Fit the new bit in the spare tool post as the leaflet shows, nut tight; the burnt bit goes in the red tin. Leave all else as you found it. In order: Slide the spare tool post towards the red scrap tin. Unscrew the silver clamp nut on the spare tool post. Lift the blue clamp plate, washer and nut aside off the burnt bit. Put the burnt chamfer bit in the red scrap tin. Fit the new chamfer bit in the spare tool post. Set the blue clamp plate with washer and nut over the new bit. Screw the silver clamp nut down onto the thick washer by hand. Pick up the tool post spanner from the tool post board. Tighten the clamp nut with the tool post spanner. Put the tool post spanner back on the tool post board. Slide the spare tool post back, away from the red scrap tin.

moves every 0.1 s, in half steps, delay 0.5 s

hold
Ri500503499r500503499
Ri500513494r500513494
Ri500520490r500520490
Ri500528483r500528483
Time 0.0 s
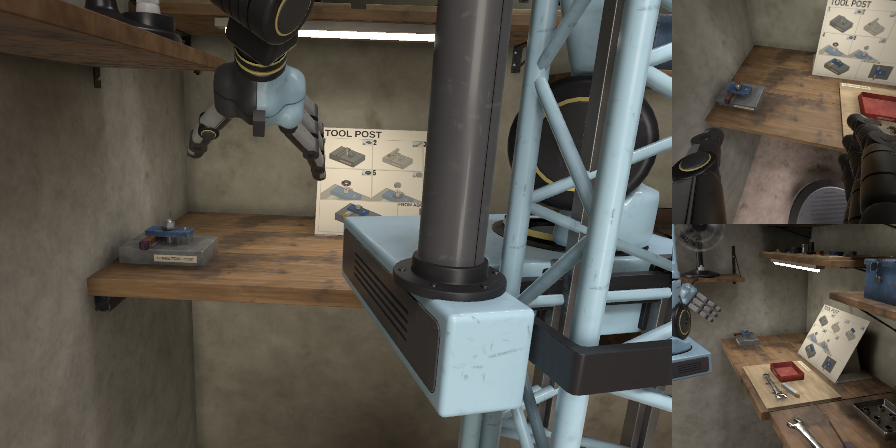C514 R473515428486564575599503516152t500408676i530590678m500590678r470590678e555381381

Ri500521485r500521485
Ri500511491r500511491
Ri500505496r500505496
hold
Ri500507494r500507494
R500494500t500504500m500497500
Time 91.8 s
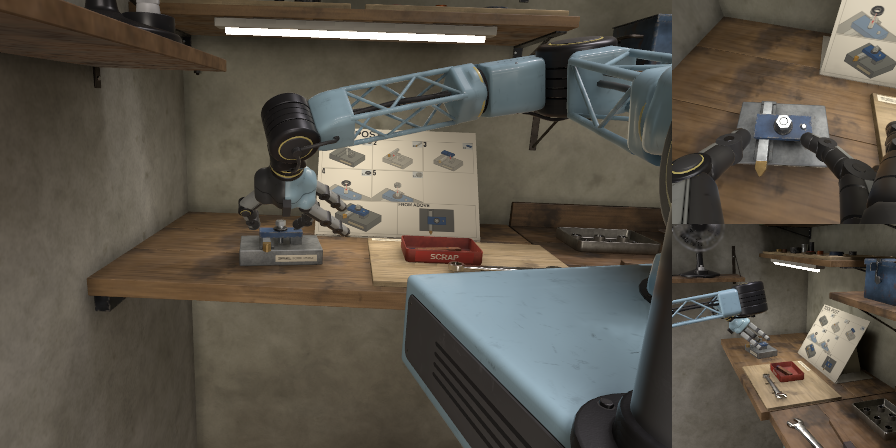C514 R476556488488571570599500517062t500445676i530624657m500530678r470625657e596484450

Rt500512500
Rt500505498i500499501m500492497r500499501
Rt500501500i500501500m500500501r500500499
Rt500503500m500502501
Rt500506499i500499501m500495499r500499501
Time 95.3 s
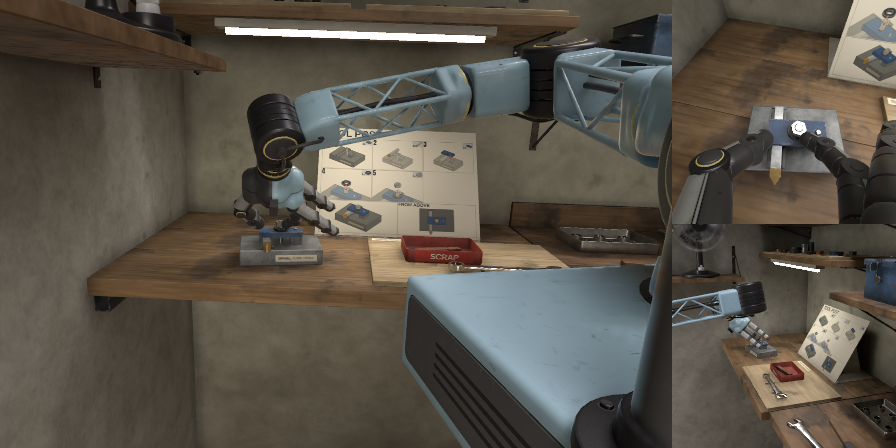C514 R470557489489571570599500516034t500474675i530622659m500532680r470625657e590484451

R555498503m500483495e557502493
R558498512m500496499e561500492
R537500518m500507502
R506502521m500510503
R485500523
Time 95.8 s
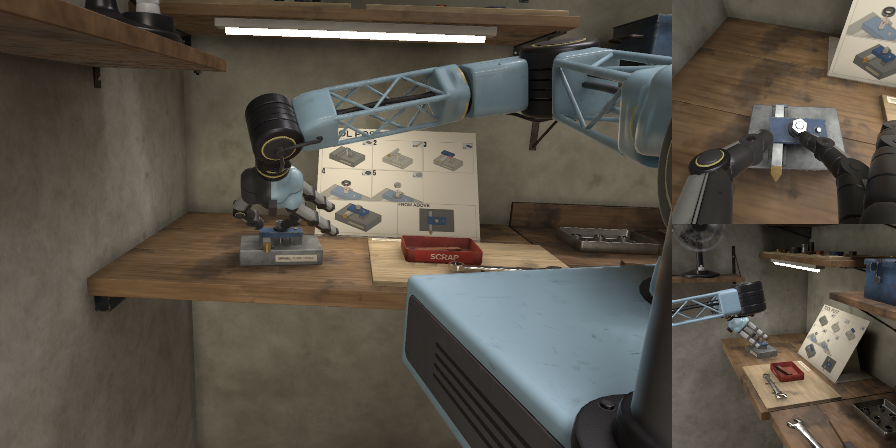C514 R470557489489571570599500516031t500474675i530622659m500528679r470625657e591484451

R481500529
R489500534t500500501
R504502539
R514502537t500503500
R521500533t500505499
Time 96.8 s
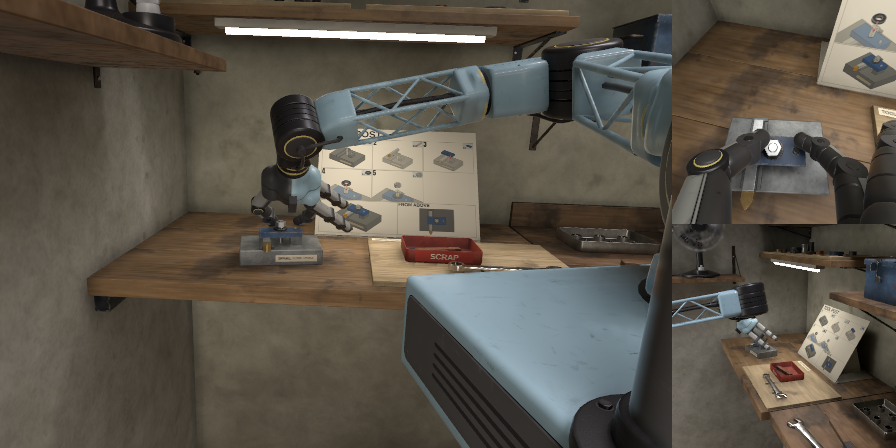C514 R478557499488571569599500517030t500469677i530622659m500523678r470625657e599484450

R495498481
R516500481
R521500477t500499500
R513500472
R499500468
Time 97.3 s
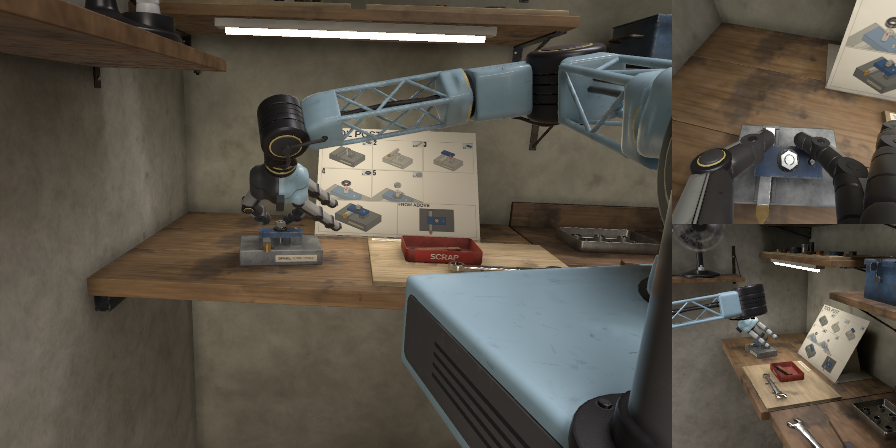C514 R470557500488571569599500516024t500476675i530622659m500523678r470625657e592486451

R488500468m500496499
R482500470m500494498e482506503
R497500475m500491498
R529500487m500489498
R553498499m500489497
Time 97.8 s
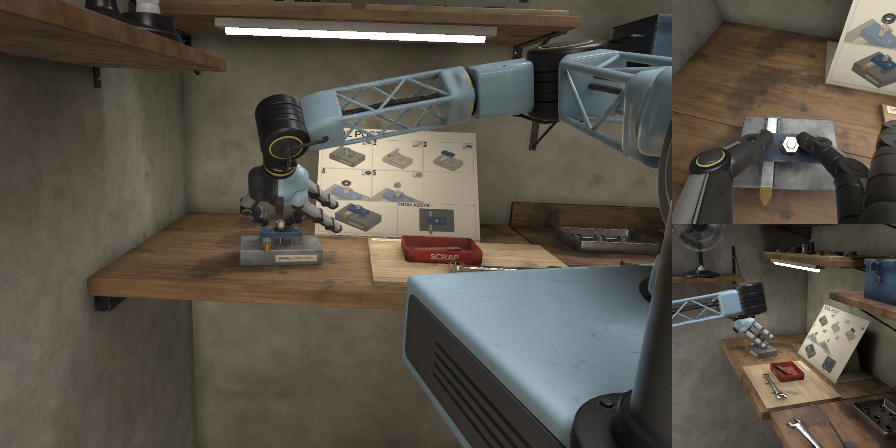C514 R472557495488571570599500516030t500474675i530622659m500527679r470625657e593485451

R558498512m500499500
R537500518m500503501e538502494
R506500521
R485500523
R481500529
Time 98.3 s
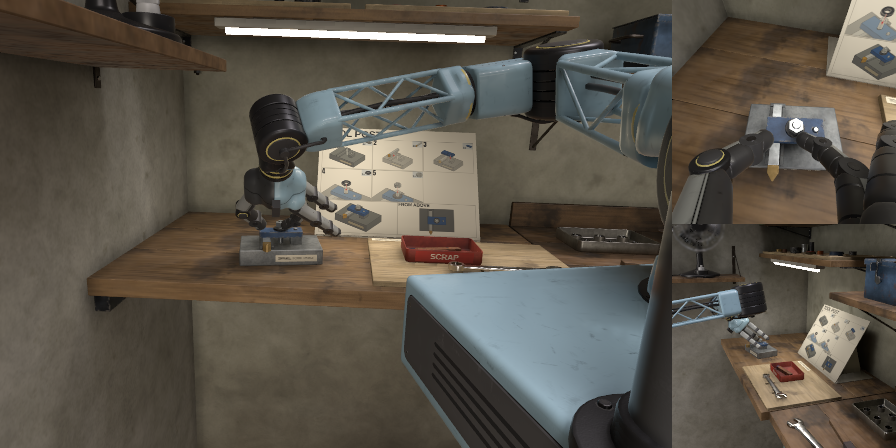C514 R472557489488571570599500516026t500474675i530622659m500524678r470625657e593484451

R491502533t500500501
R504502539
R514502537t500503500
R519502533t500505499
R501502521t500507499e501510502
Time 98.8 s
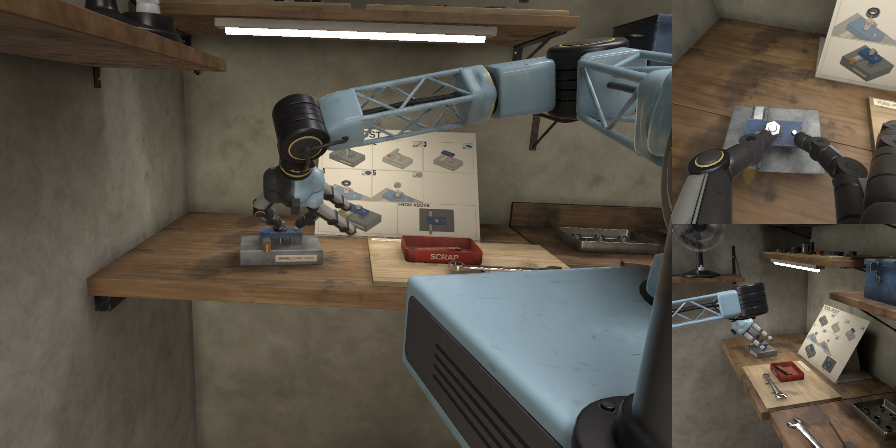C514 R478556492488571569599500517027t500473675i530622659m500523678r470625657e600484450

R468500506t500506499e471512507
R444500493t500504499
R441500484t500500499
R463498482t500499500
R495498481t500498500
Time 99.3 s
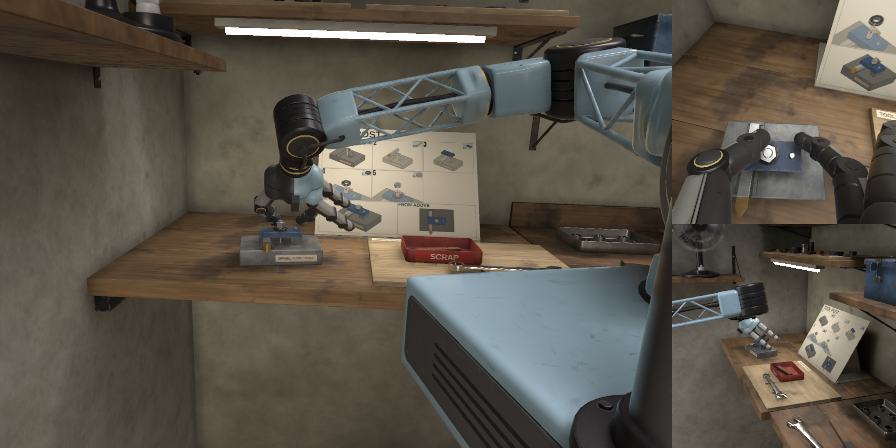C514 R479557501488571569599500516030t500470677i530622659m500524678r470625657e600484450

R516500481
R522500479
R511500472e515500499
R499500468m500498499e498504501
R488500468m500496498e484506502
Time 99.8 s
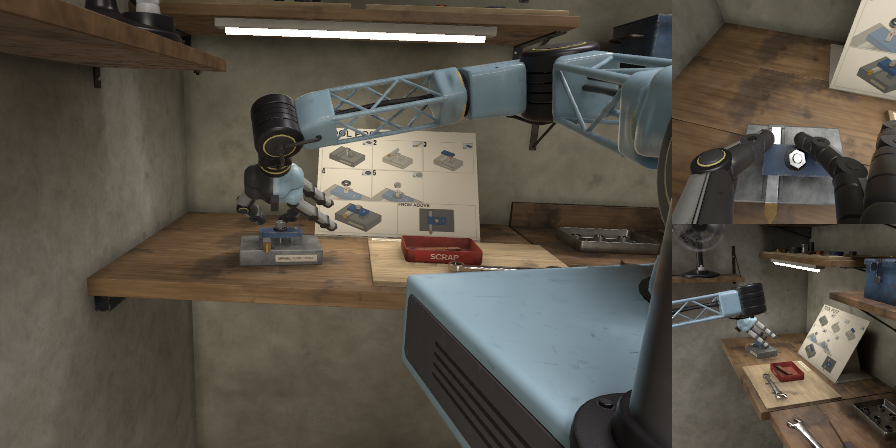C514 R468557499488571569599500516025t500475676i530622659m500524678r470625657e590485451

R481500471m500494498e477502502
R481500477m500491497
Rm500489497
R494500496m500486496
Rm500484496
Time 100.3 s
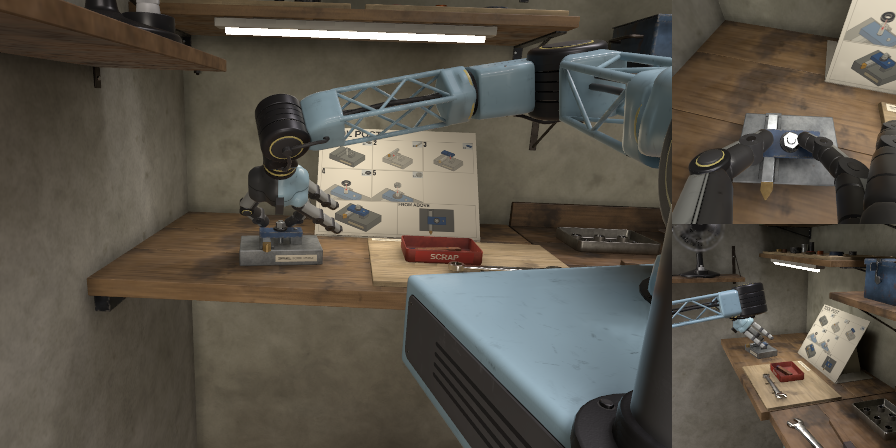C514 R472557494488571570599500517032t500474676i530622659m500529679r470625657e593485451

Rm500483496
R500500500m500482495
R522500500m500481495
R547498500m500481495
R558498506m500486496
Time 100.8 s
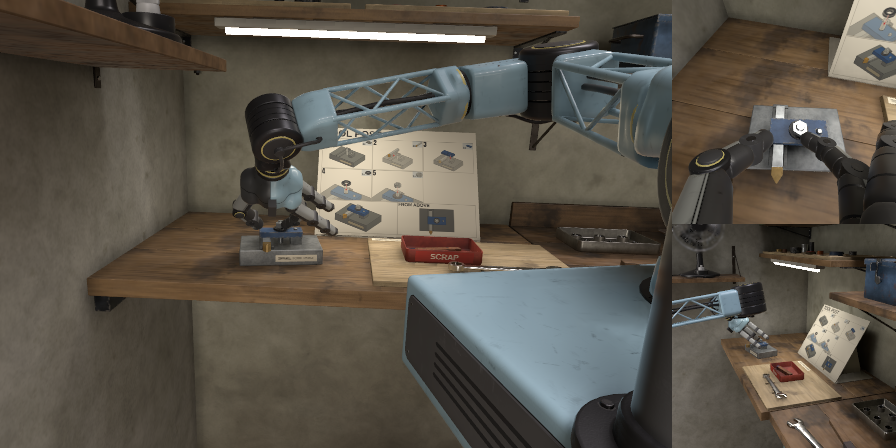C514 R469557489489571570599500516035t500474676i530622659m500532679r470625657e590485451

R551498515m500502501e555500492
R520500520m500509503
R493500522m500511503
R481500524m500507502
R484502532
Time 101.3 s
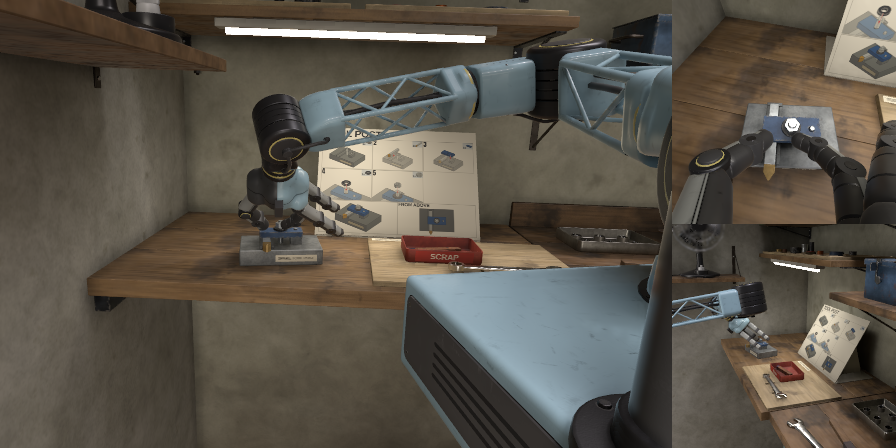C514 R474557489489571570599500516019t500474676i530622659m500516676r470625657e595484451

R497504537
R508504540
R518504536t500503500
R515504529t500505499
R483502513t500505499e482510504
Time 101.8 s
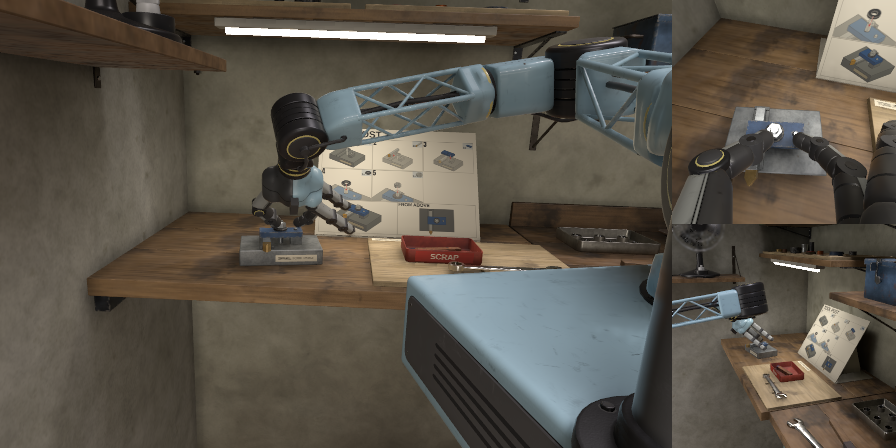C514 R478556493488571569599500517025t500474675i530622659m500522678r470625657e600484450

R453500500t500504499e454512509
R440500488t500501500e443508508
R451500482e451504506
R480498480t500499500
R506500481
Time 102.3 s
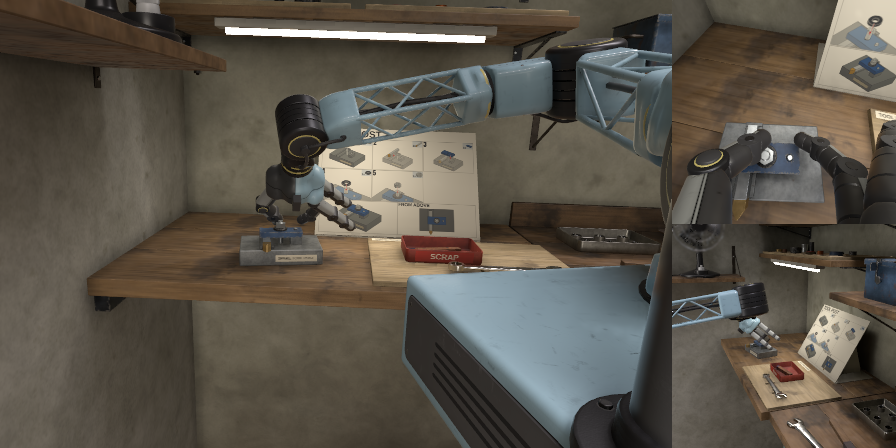C514 R479557501488571569599500516028t500472676i530622659m500523678r470625657e600484450

R520500480
R519500476
R504500471
R493498469
R484500468m500495498
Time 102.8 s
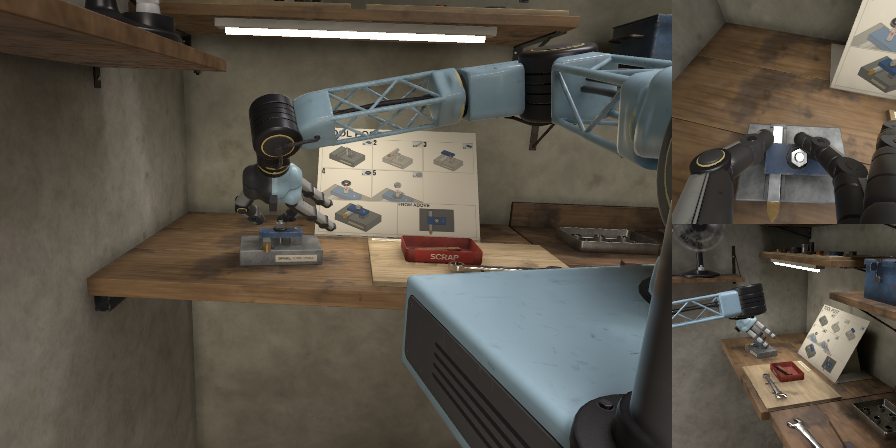C514 R468557499489571569599500516026t500474676i530622659m500524678r470625657e590486451

R485500471m500492498
R513500482m500490497e515500499
R542500493m500488497e545502496
R560498505m500493498e559500493
R551498515m500500501
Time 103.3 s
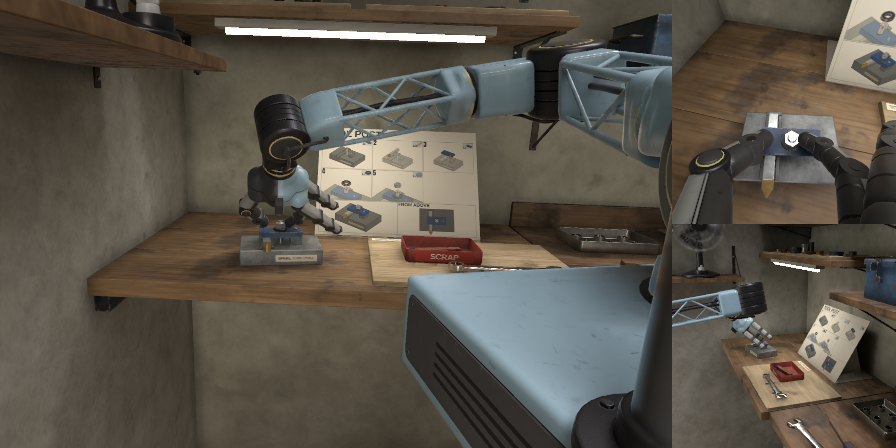C514 R471557493488571570599500516033t500474676i530622659m500530680r470625657e593484451

R520500520m500503501
R493500520m500503501
R482500526
R483502530
R496504536
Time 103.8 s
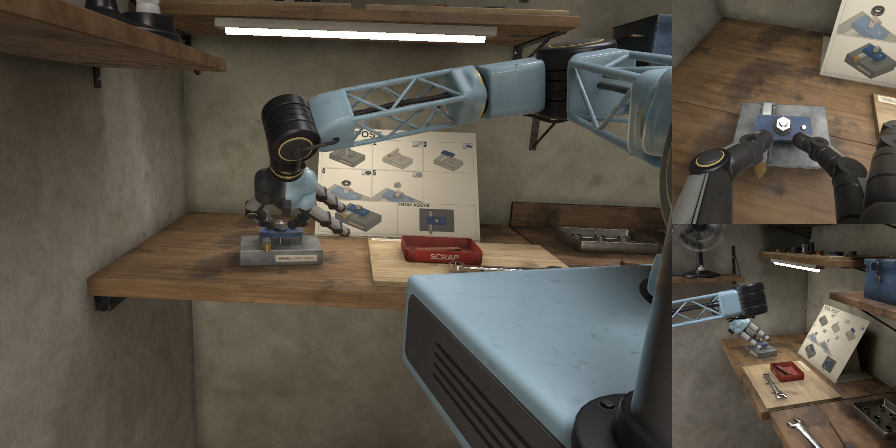C514 R477556489488571570599500517023t500474676i530622659m500521677r470625657e598484450

R508504538
R518504536e513512500
R512502527t500504500e511512500
R485502512t500505500
R453500500
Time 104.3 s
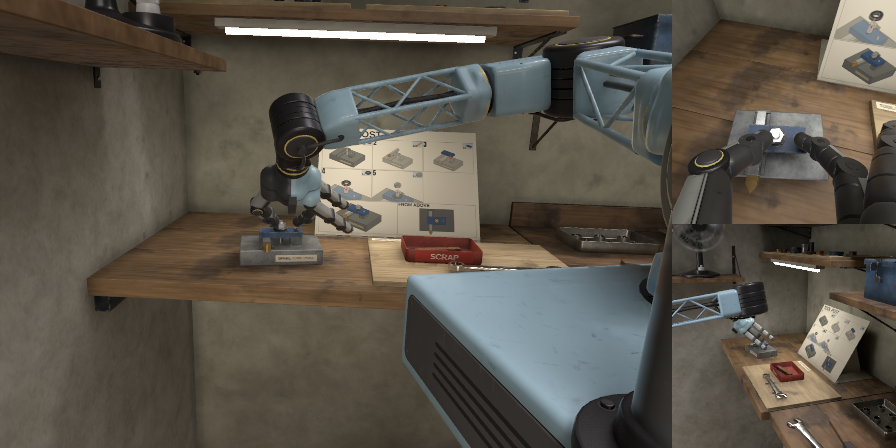C514 R477556494488571569599500517027t500473675i530623659m500523678r470625657e599484450

R440502488t500501500
R449500483t500499500
R480498482
R507498480
R522500479e521502499
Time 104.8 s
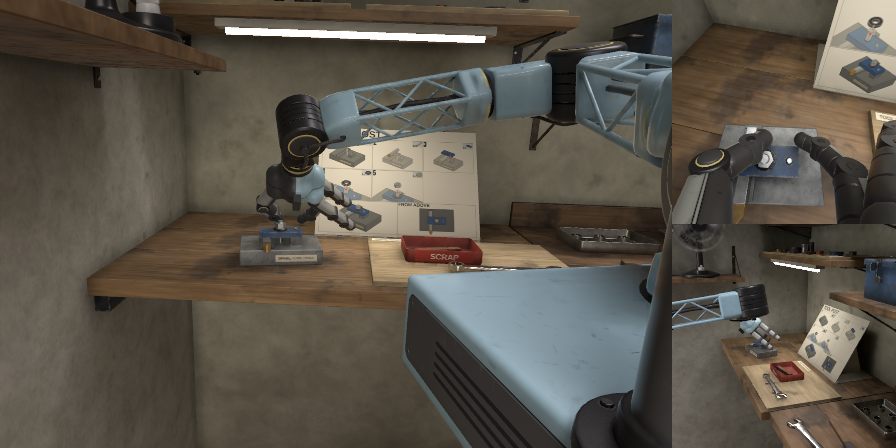C514 R478556502488571569599500516027t500474676i530623659m500524678r470625657e599485450

R519500476e521502499
R504502471e506502500
R493500469e492500501
R484500468m500495499
R481500471m500492498
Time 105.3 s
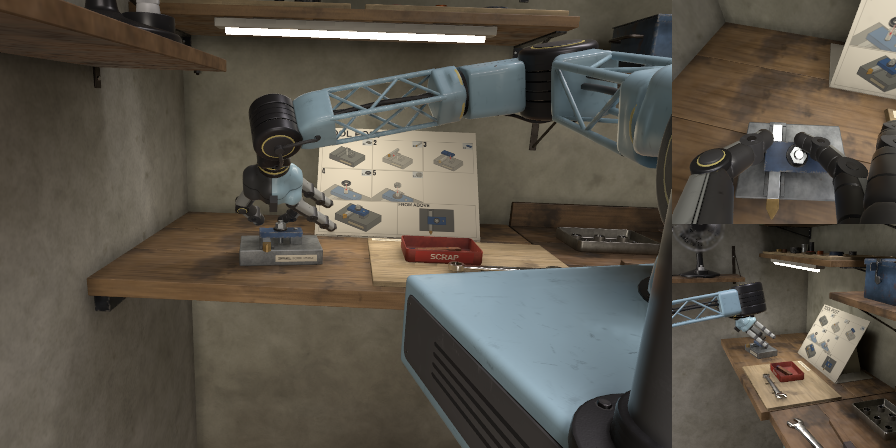C514 R469556498489571570599500516027t500474676i530623659m500524678r470625657e591485451

R485502484m500490498
Rm500489497
Rm500487497
Rm500486496
R500500500m500485496
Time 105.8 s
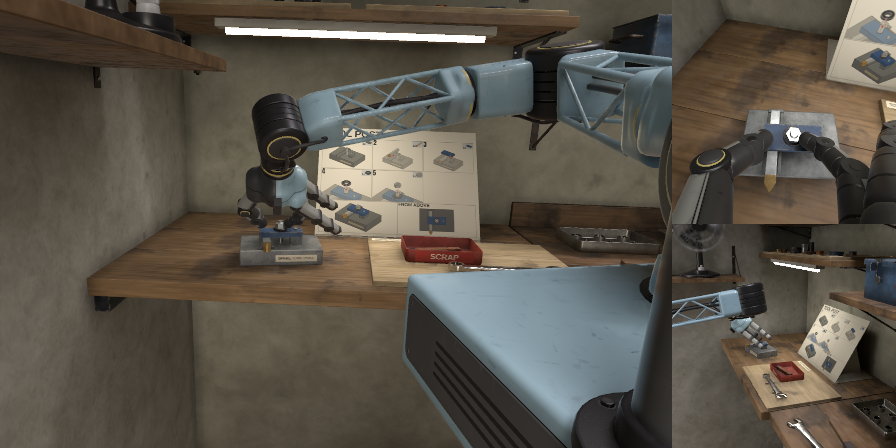C514 R471556491488571570599500516033t500474676i530623659m500530680r470625657e592485451

R522500500m500484495
R547500500m500483495
R559498508e561498492
R551498515m500503502
R520502520m500509503
R493500520m500509503
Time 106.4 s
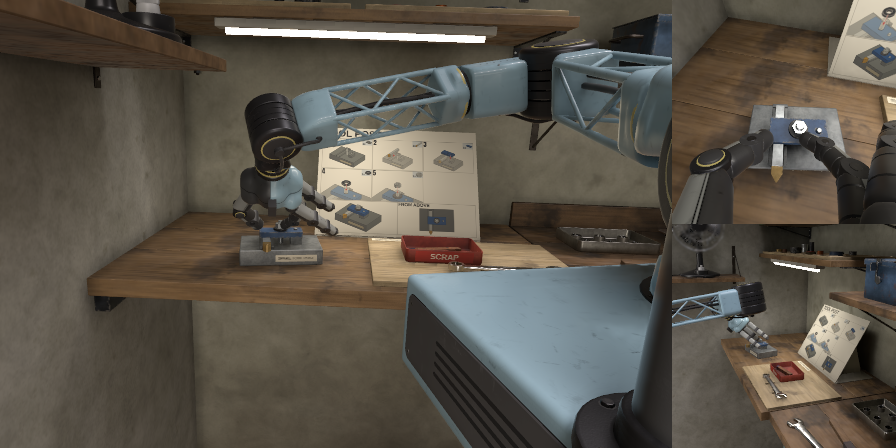C514 R470557489489571570599500516032t500474676i530623659m500530679r470625657e590485451

R482500526
R483502534
R497506537
R508504538m500501500e504510500
R518504536
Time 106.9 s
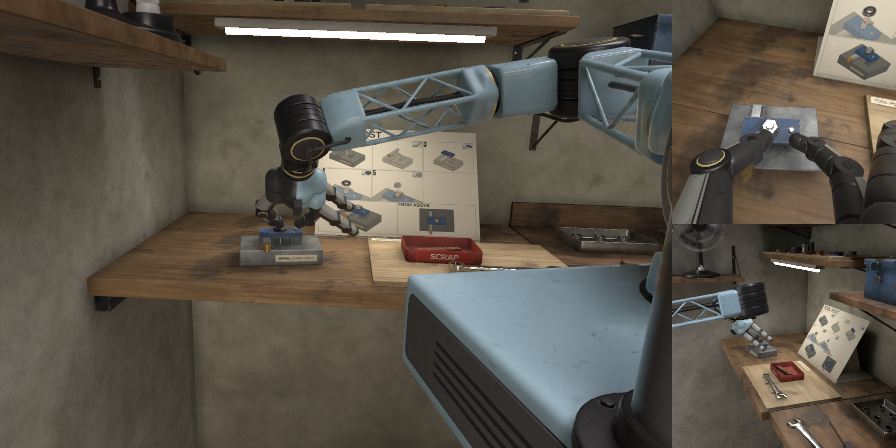C514 R480556491488571569599500517021t500474676i530623659m500519677r470625657e601484450

R512504527t500504499
R483500513
R453500500t500503499
R440500488t500501500
R451500482e449508506
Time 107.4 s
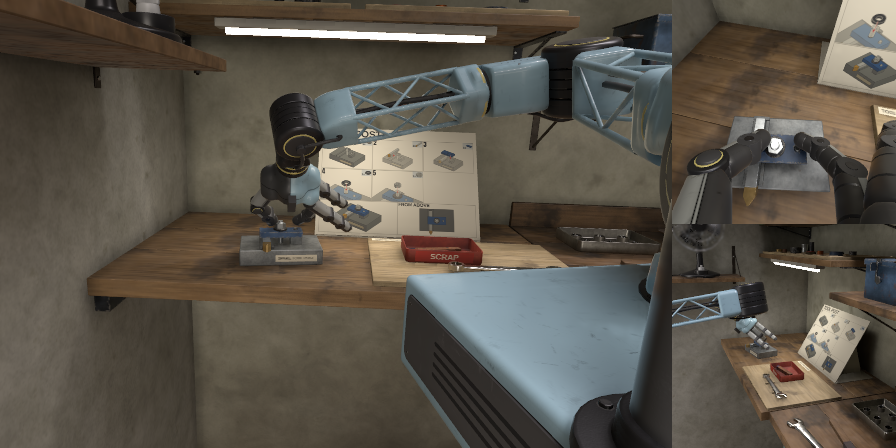C514 R477556498488571569599500517030t500470677i530623659m500523678r470625657e599484450

R480498480
R507500480
R520498480
R519500476
R504502471
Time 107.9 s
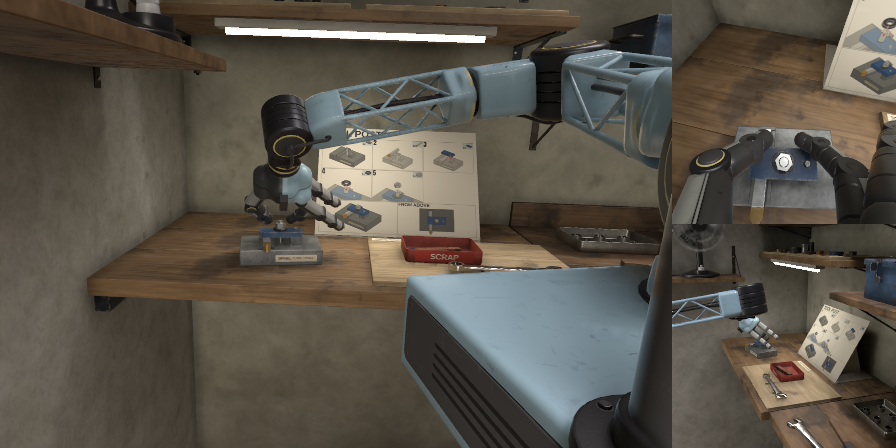C514 R471557501488571569599500517027t500474676i530623659m500524678r470625657e593485451

R493502469
R484500470m500495499
R481500471m500491498
R485500484m500489498
Rm500487497e494508502
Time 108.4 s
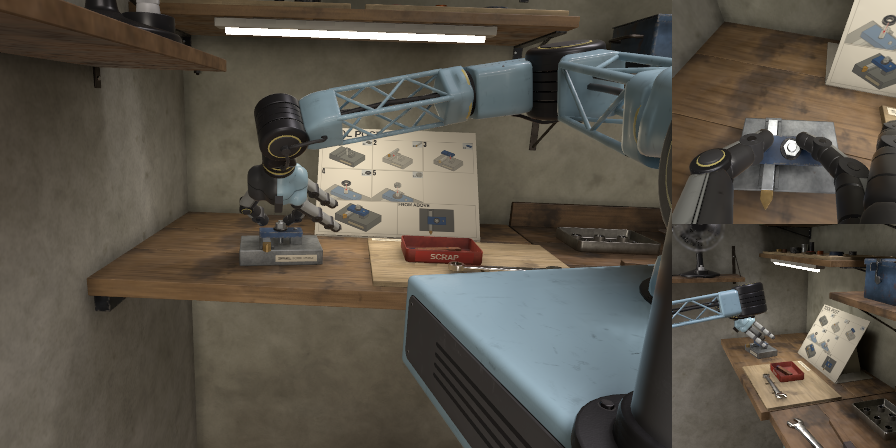C514 R472556496488571570599500516029t500474676i530623659m500526679r470625657e593485451

Rm500486497
Rm500484496
R500500500m500483496
R522500500m500482495
R547500500m500482495
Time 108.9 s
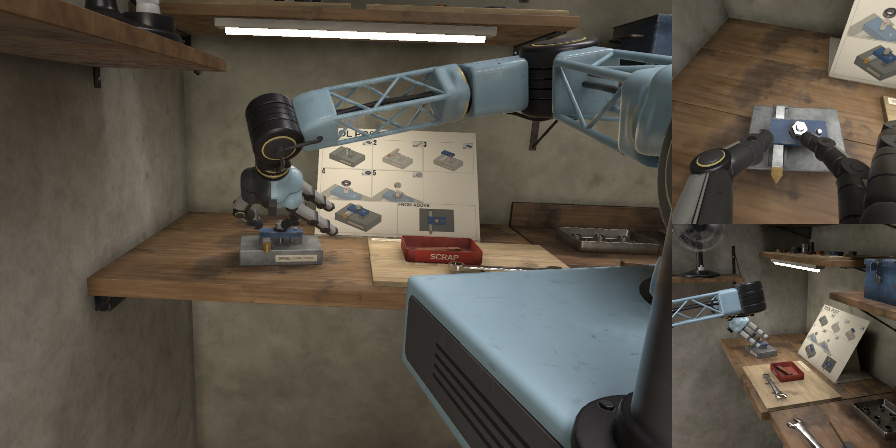C514 R469557489489571570599500516034t500474676i530623659m500532680r470625657e590484451

R558498506m500487496e563494491
R551498515m500503501e555502492
R521500522m500510503
R493502522
R481500524m500506502
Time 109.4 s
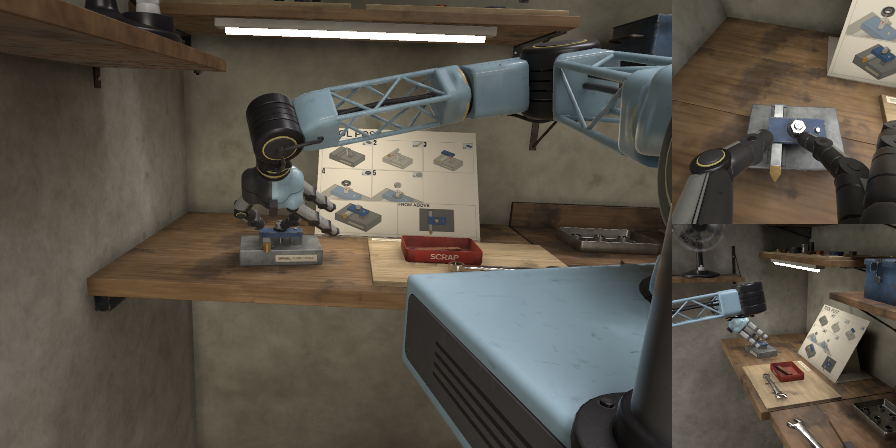C514 R471557489489571570599500516027t500474676i530623659m500524678r470625657e592484451

R482502532t500498501
R495506538t500497501
R508506538m500501500
R518504536
R518502530t500503499
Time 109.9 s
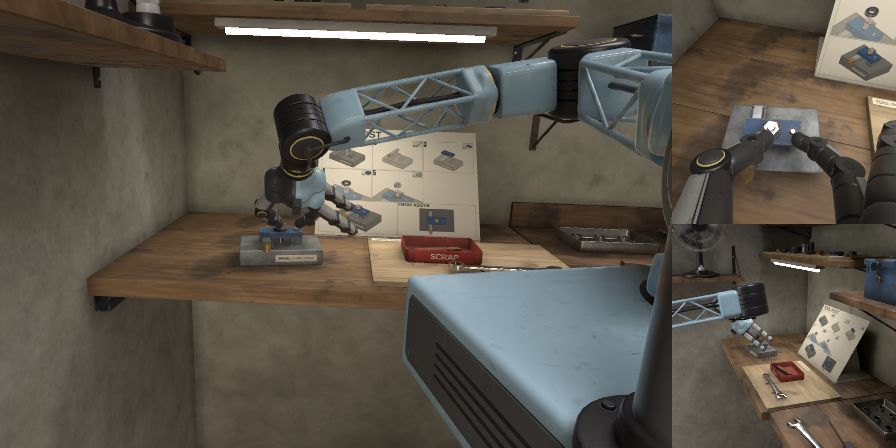C514 R479556491488571569598500517022t500476675i530623659m500521677r470625657e601484450

R510500515t500504499
R504500505
hold
hold
hold
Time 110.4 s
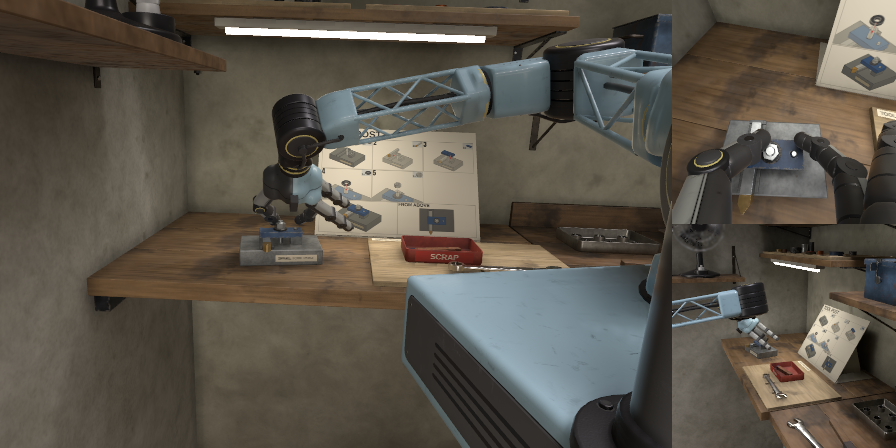C514 R478556500488571569599500516030t500470677i530623659m500524678r470625657e600484450

hold
hold
R499500498
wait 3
R473500497t500499500e474508505
R447500496e448510509
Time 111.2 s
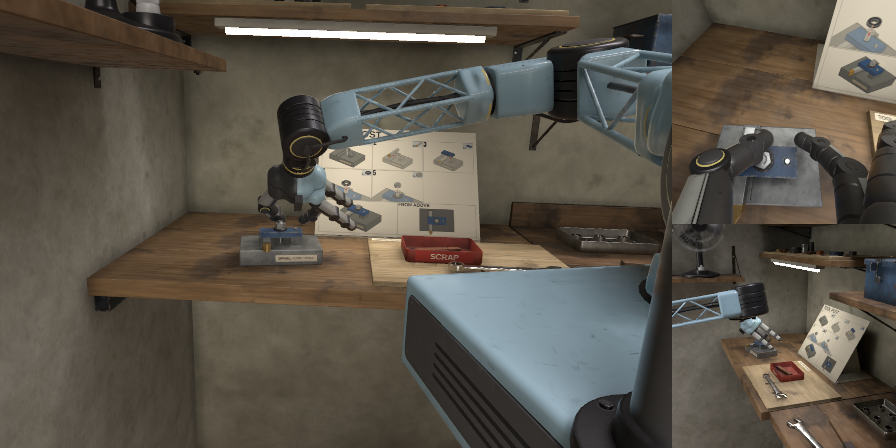C514 R480557502488571569599500517027t500474676i530623659m500524678r470625657e601484450

R436500490e443506508
R451500482e451506506
R482498479
R506500481t500501500
R520498480
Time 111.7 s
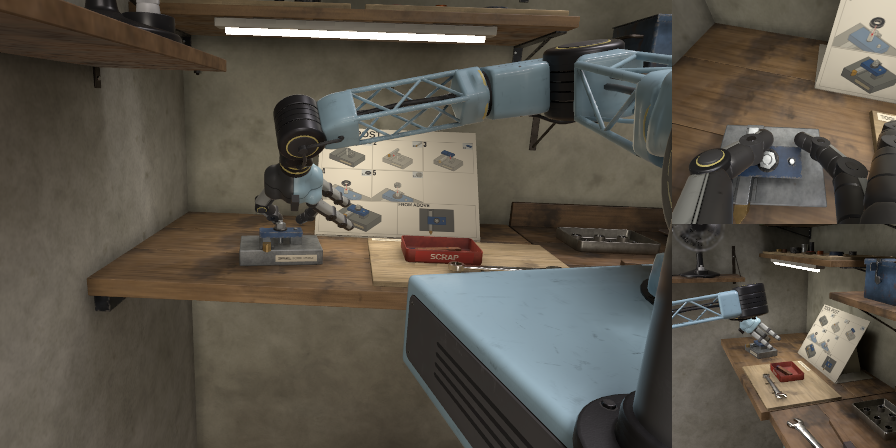C514 R476556502488571569599500517027t500474676i530623659m500524678r470625657e599485450

R519500476
R505502468
R493502469m500497499
R484502470m500495498
R481500471m500490497
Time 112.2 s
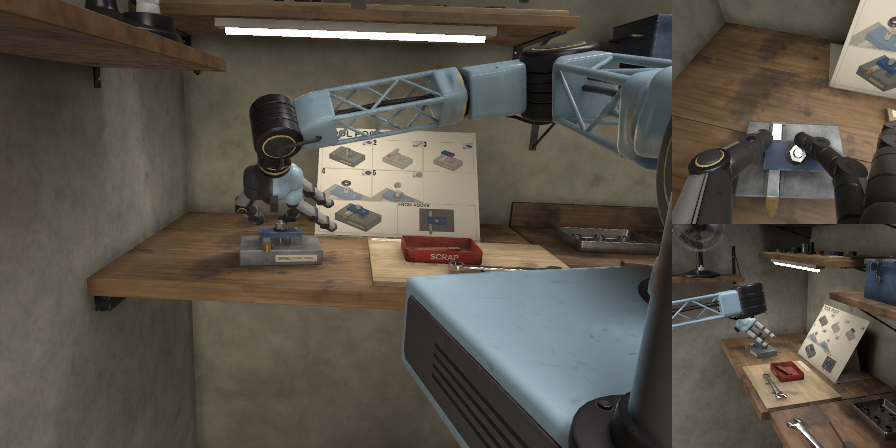C514 R470556498488571570599500516027t500473676i530623659m500524678r470625657e591485451

R485500482m500488497
Rm500487497
Rm500485496
Rm500484496
R498500501m500483495
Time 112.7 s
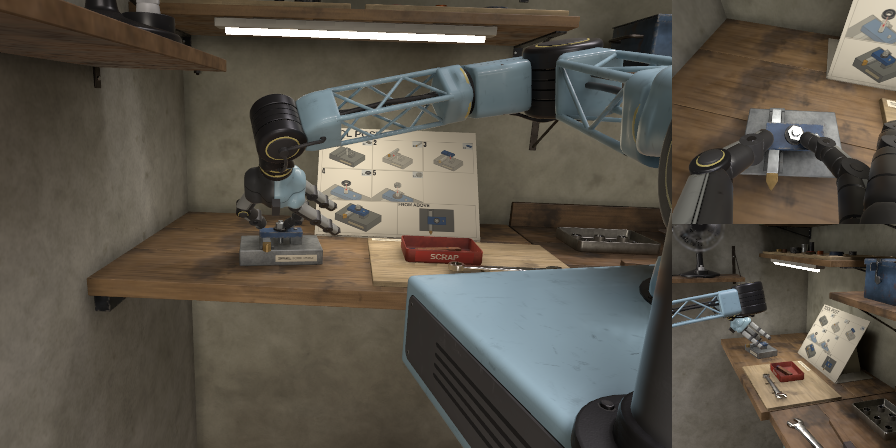C514 R470557490489571570599500516034t500474676i530623659m500532680r470625657e591484451

R519498506m500482495e525506499
R538496511m500481495
R535486519m500485496
R517476522m500497500
R503470525m500508503
R503470525m500511503
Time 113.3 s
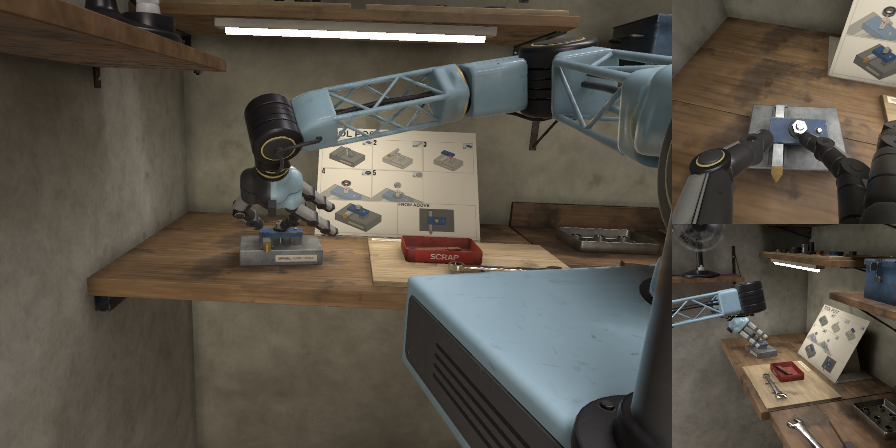C514 R470557489489571570599500516032t500474676i530623659m500529679r470625657e590484451

R504480516
Rm500505501
hold
hold
hold
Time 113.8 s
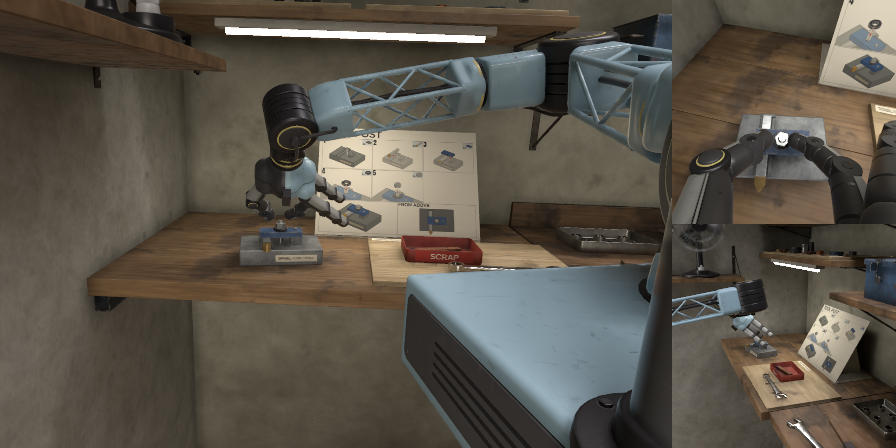C514 R475552494488571570599500517020t500474676i530623659m500517676r470625657e597482450

Rt500499500
Rt500490503m500510503
Rt500470507m500531506
Rt500448504m500549503
Rt500444497m500550498
Rt500461494m500538494
R500498500t500480495
Rt500489496
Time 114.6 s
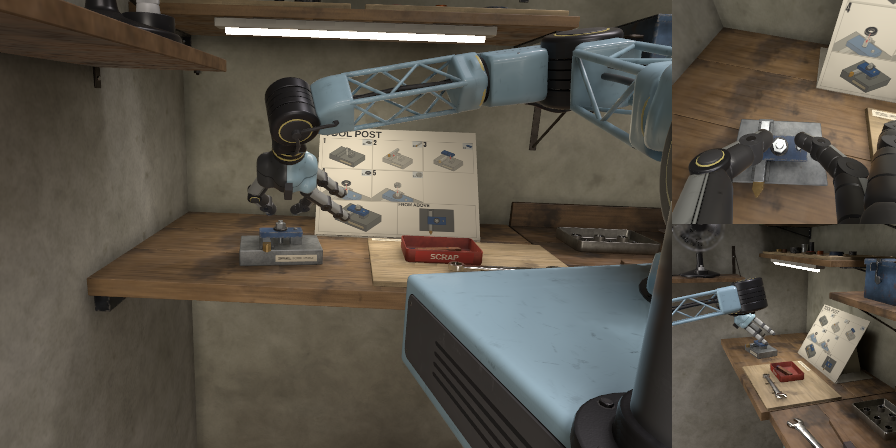C514 R476550495488571569599500517030t500472676i530623658m500526679r470625657e597480450

Rt500493497
R502500499t500498499i500502498m500499500
R514500497498506501500t500504500m500495500
R530502495494512502500t500508500m500492500e515508499
R554502490489522504500t500510500i500502498m500490500e526508496
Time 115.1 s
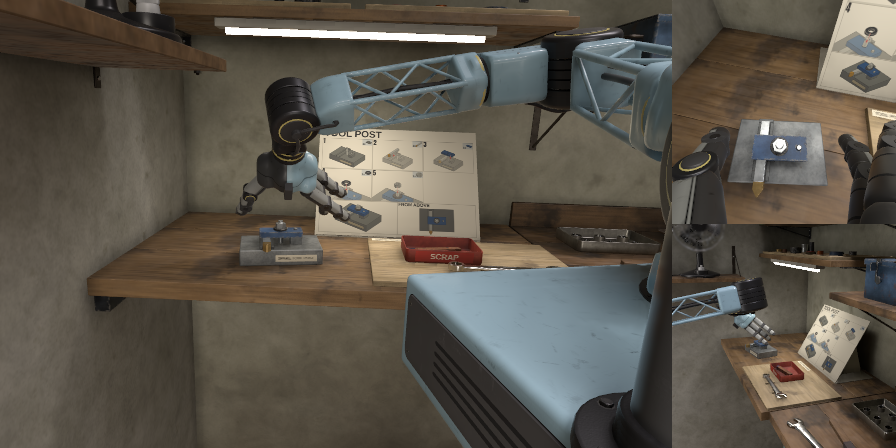C514 R476550495488571569599500517151t500413678i530623658m500588679r470625657e597480450

R572504488487530505500t500510499m500490499e537506495
R580502485486536503500t500509499m500490499e538502494
R584504484485538501500t500507500m500490500e534504494
R584504486485538501500t500506500m500490500
R584502486488538502500t500506500m500489500
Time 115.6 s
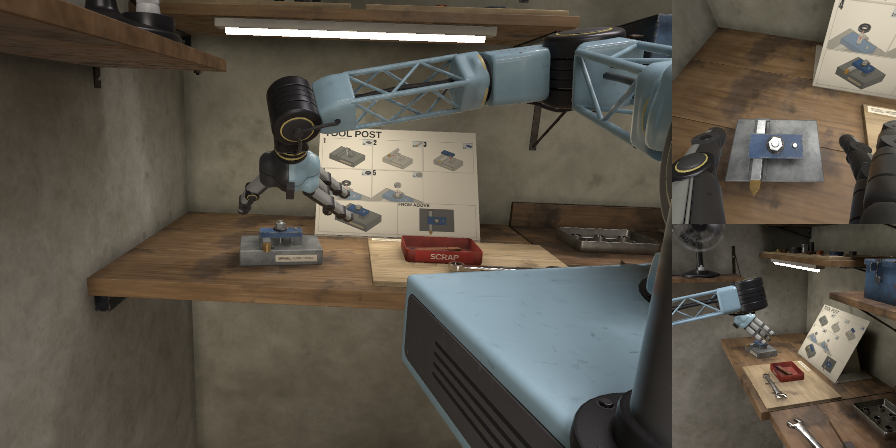C514 R478550495491572569599501512148t500413677i530623659m500584679r470625657e599481450

R582502486488538502500t500507500m500489500
R582504484488538502500t500508499m500489500e535508491
R582504486491538504500t500508499m500488500e545514489
R582504486491536504500t500509500m500488500e545486483
R582504486489536506500t500509500m500488494e548462475
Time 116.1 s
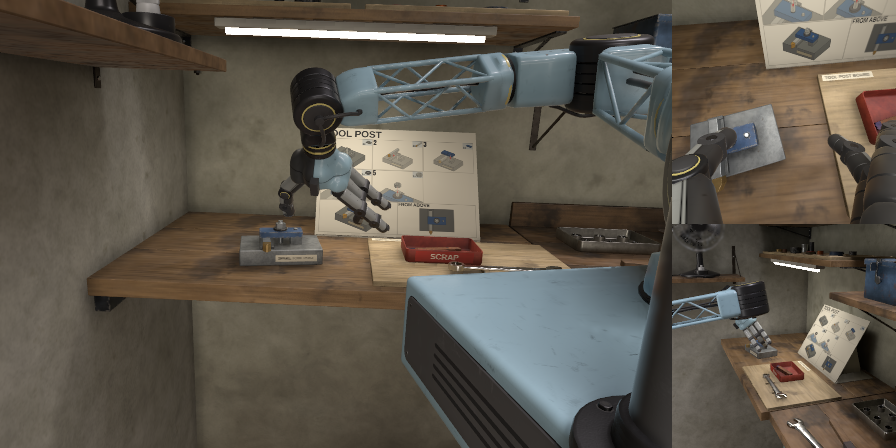C514 R499551491507580560598505482120t500425676i530622660m500568678r470625657e609482448

R582502486490536508500t500509500m500489489
R581502487491536510500t500509500m500489485
R579504488491534510500t500509500m500490488
R578504486492534512500t500509498m500490493e568516470
R578504486490532514500t500511492m500490497e575524466
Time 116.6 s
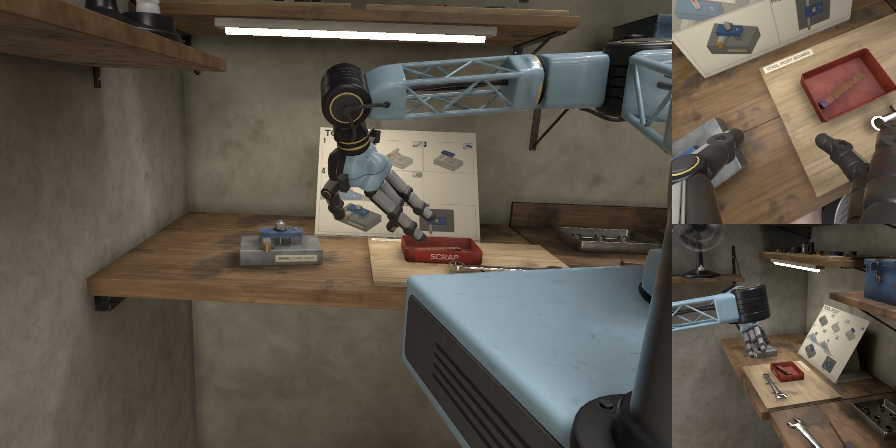C514 R521553487521585548587506451091t500436676i530622660m500551678r470625657e621482445

R579504488489532517500t500511487m500494499e577524460
R579502488489532517500t500511484m500496499e577524456
R576502486489532517500t500510489m500498500e577530454
R577504488490532519500t500509494
R577504488488532519500t500507498
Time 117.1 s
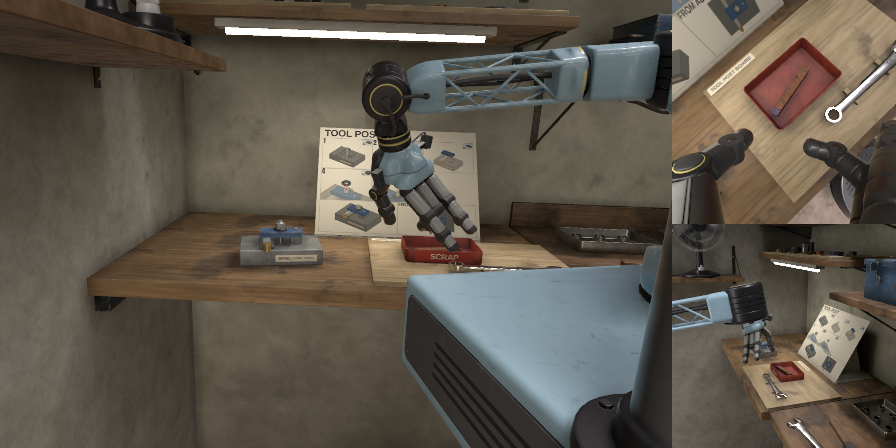C514 R542554483526591533566509426060t500448676i530622660m500532661r470625657e637480437

R576504486487532518500t500506500
R577504488487532516500t500495503m500497499r500499500e564530444
R577504488487532516500t500503501i500504496m500500499r500500499e557538447
R577504488484532515500m500501500r500500499
R573506490484532515500r500501499
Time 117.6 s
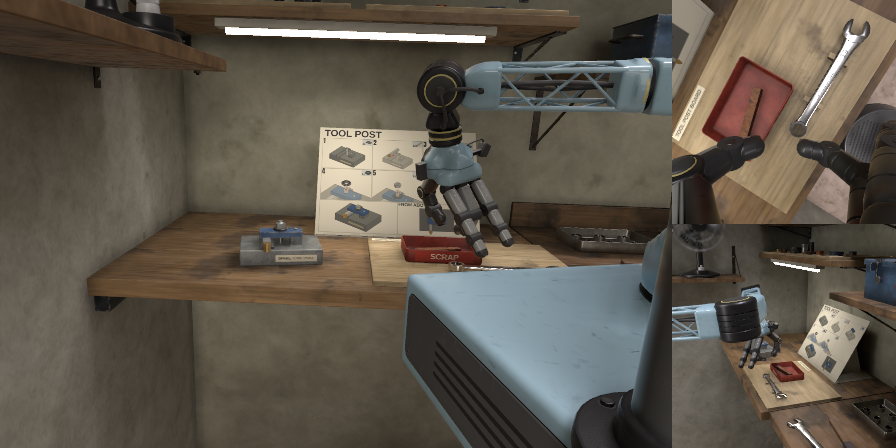C514 R562555480518597519540510409036t500466658i530622660m500525660r470625657e658488425

R559514491487526511500i500504496r500500501
R543522495492518507500
R522534496494510502500i500503497r500500501e512530487
R507540497
R500528500
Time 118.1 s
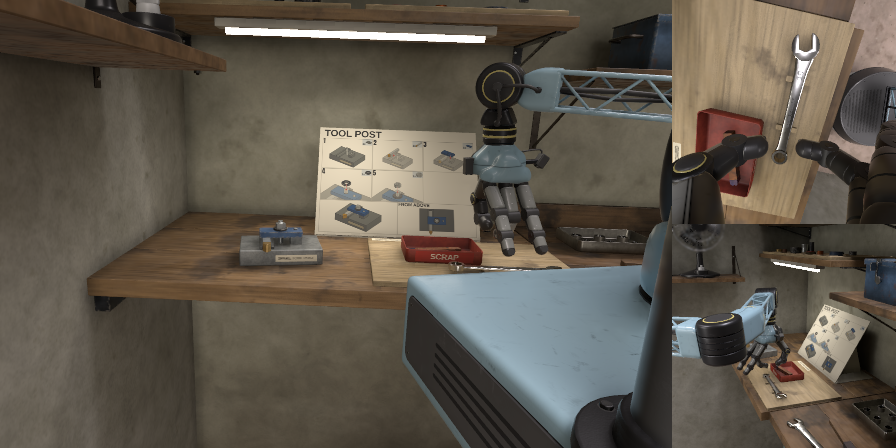C514 R582556476506600503511503401031t500470659i530622659m500524659r470624657e675496411

R500510500
Rr500502498
Rr500502498
Ri500505496m500499500
Rr500503497
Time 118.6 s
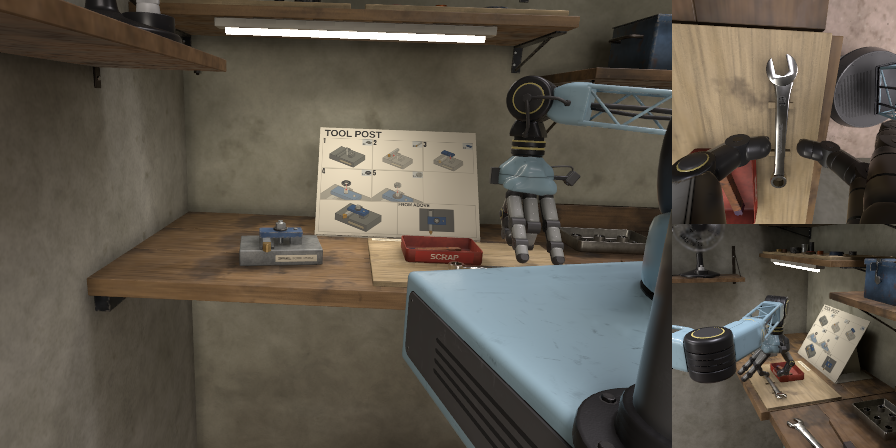C514 R592562475500600495496495400029t500473658i530621660m500525660r470624658e681502404

Ri500503497
hold
hold
R496522500
R494542500500502500500
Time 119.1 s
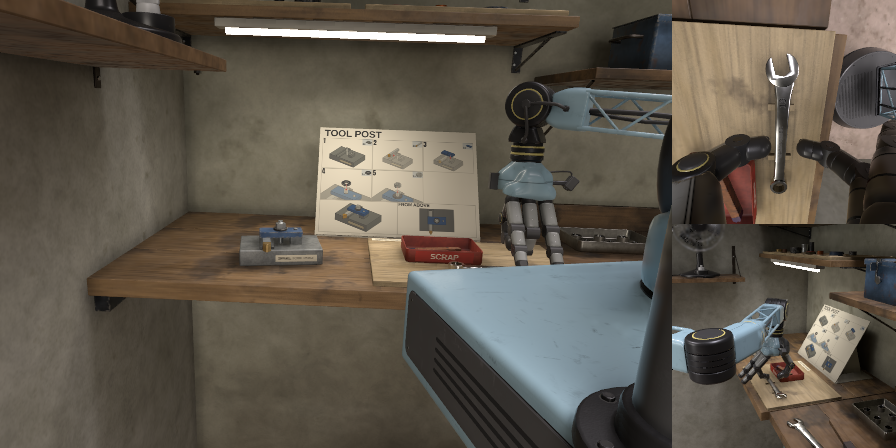C514 R592564475500600496497496400029t500473658i530623658m500525660r470622659e681503404

R494546500
R496536501501502502500
R498528501e501526497
R500522500
R500512500
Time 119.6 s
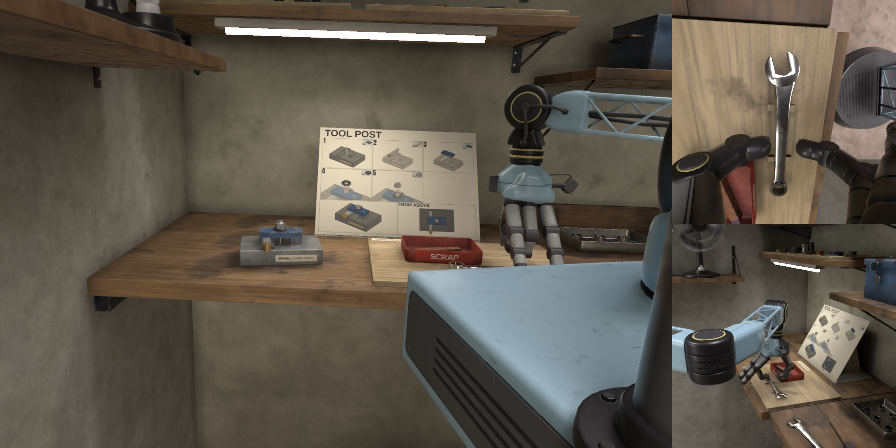C514 R591567475500600496496496400028t500473658i530625657m500524660r470622659e680503404

hold
hold
Rt500501500
hold
R499502498
